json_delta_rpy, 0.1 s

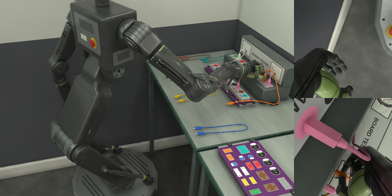R 646 -468 913, 53 -83 -19, 84 54 -2, 1, tips 17 35 107, 19 57 109, 7 45 63, -10 43 56, -22 42 51. L -161 304 439, -69 -32 -65, -40 -58 71, 36, tips 15 -21 124, 21 -72 126, 4 -73 125, -12 -73 122, -27 -75 109. Base. Camera -649 -1121 1668, 52 65 -55, 77 -63 -1

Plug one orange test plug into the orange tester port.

{"right": {"position": {"x": -0.4, "y": 0.0, "z": -3.0}, "rotation": {"roll": 0.3, "pitch": -0.6, "yaw": 0.0}, "grip": 0.00, "thumb": {"thumb_x": 0.5, "thumb_y": 0.6, "thumb_z": -1.0}, "index": {"index_x": 0.2, "index_y": -0.5, "index_z": -1.0}}}
